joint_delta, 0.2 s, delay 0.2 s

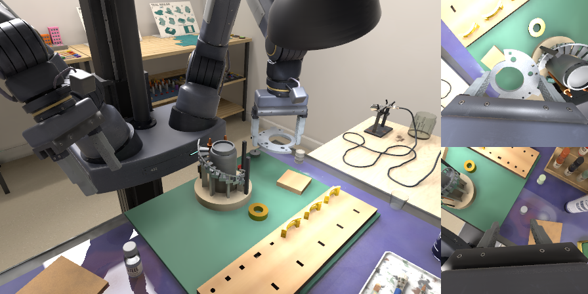R joints -46 -14 -50 125 -20 45 -32, 363 -260 199, 35 25 -91, 57 -82 -1, 61. L joints -39 26 -27 106 -10 55 -17, 421 134 152, 1 0 -100, -59 -81 0, 94. Torso joints 444. Base. Camera 795 -361 488, -66 56 -51, 65 76 0

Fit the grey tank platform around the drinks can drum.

R500500501500500500501500 L504470598516458531166494 B500500500
